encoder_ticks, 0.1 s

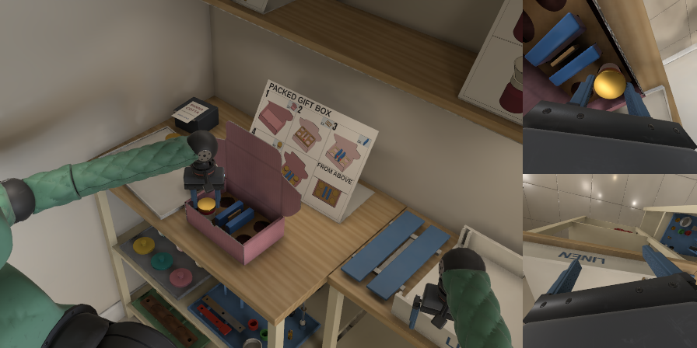R joints -2 81 -7 106 79 -84 16, 598 -673 136, 0 0 -100, 0 100 0, 110. L joints 58 21 -64 84 58 -98 75, 842 16 79, 0 0 -100, -36 93 0, 54. Torso joints 812. Base. Camera -239 -563 1225, 71 27 -65, 36 -93 0
2024,2971,1970,3251,2945,1096,2235,110,2703,2286,1321,3009,2710,934,2901,54,812,0,0,2048

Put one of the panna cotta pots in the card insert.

2024,2970,1970,3251,2945,1096,2235,110,2700,2285,1320,3007,2708,937,2900,44,812,0,0,2048
